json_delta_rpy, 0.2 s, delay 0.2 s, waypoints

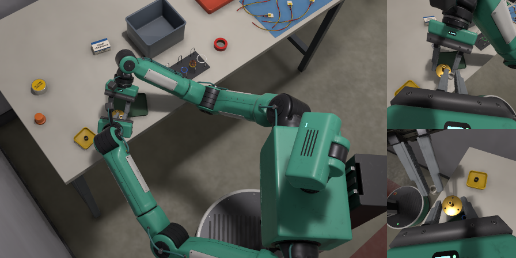R 646 -330 93, 14 62 -77, 98 -21 2, 49. L 626 -296 145, -6 -74 -67, -100 8 0, 15. Camera 450 397 1596, -5 -42 -91, -100 -4 8

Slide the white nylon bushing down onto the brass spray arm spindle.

{"right": {"position": {"x": -24.6, "y": 10.2, "z": 1.4}, "rotation": {"roll": 0.4, "pitch": 0.5, "yaw": 3.7}, "grip": 0.35}, "left": {"position": {"x": -3.0, "y": -23.6, "z": 3.8}, "rotation": {"roll": -0.4, "pitch": -0.3, "yaw": -2.7}, "grip": 0.00}}
